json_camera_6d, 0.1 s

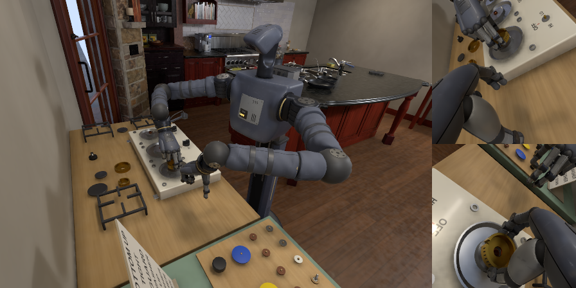R -179 80 948, -6 86 50, 49 46 -74, 50, tips 15 12 124, 24 78 125, 6 77 126, -10 42 56, -22 41 51. L -64 149 771, -6 86 50, 63 42 -65, 80, tips 15 1 124, 24 -94 125, 6 -94 125, -10 -40 66, -21 -39 60. Base. Camera 645, 5 -86 -50
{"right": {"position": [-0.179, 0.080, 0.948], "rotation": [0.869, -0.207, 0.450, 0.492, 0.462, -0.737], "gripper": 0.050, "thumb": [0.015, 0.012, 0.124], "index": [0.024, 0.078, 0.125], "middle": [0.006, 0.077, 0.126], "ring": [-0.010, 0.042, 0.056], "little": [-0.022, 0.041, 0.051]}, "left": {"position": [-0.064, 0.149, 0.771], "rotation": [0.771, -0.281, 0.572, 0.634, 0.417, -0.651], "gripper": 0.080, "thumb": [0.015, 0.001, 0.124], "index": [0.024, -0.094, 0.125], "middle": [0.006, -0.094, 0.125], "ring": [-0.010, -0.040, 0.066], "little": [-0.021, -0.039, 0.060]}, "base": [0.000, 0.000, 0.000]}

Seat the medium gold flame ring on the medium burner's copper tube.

{"right": {"position": [-0.180, 0.086, 0.953], "rotation": [0.869, -0.208, 0.449, 0.492, 0.461, -0.739], "gripper": 0.036, "thumb": [0.016, 0.030, 0.122], "index": [0.023, 0.069, 0.124], "middle": [0.006, 0.067, 0.123], "ring": [-0.010, 0.043, 0.056], "little": [-0.021, 0.041, 0.051]}, "left": {"position": [-0.064, 0.149, 0.771], "rotation": [0.771, -0.281, 0.571, 0.634, 0.417, -0.651], "gripper": 0.080, "thumb": [0.015, 0.001, 0.124], "index": [0.024, -0.094, 0.125], "middle": [0.006, -0.095, 0.125], "ring": [-0.010, -0.040, 0.066], "little": [-0.021, -0.039, 0.059]}, "base": [0.000, 0.000, 0.000]}
